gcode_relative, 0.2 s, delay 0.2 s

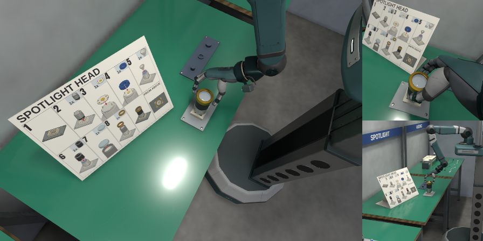R 391 144 129, 9 42 -90, 98 -19 1, 62, tips 14 6 124, 24 83 126, 6 83 125. Camera 345 534 757, 11 -39 -92, -89 -45 8

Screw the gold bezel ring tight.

G91 G1 X-0.9 Y1.1 Z-0.1 A-11.9 B-1.4 C17.2 S62.9
M100 (thumb) 1.0 0.7 0.0
M100 (middle) 1.0 0.3 0.0
